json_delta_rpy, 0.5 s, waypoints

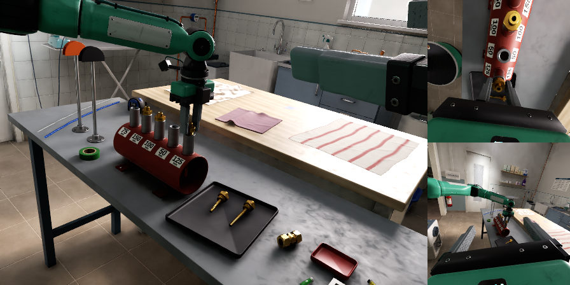R 480 -52 1282, 15 99 -7, 94 -12 33, 110. L 683 461 993, 0 0 -100, 98 21 0, 30. Camera 247 -172 1291, 58 71 -40, 80 -60 11

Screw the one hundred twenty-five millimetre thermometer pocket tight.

{"right": {"position": {"x": 0.0, "y": 0.2, "z": 0.0}, "rotation": {"roll": 0.1, "pitch": 0.0, "yaw": -0.1}}, "left": {"position": {"x": -0.1, "y": 0.6, "z": -0.4}, "rotation": {"roll": -0.3, "pitch": 0.0, "yaw": -67.2}, "grip": 0.00}}
